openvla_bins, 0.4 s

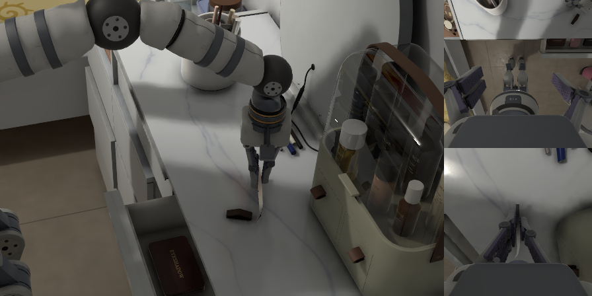R 70 48 1357, -4 71 70, 100 4 2, 7. L -181 -329 1256, -5 74 67, 32 64 -70, 120. Camera 978, 5 -74 -67

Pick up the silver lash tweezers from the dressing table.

123 138 136 128 128 128 14 128 128 128 128 128 128 255
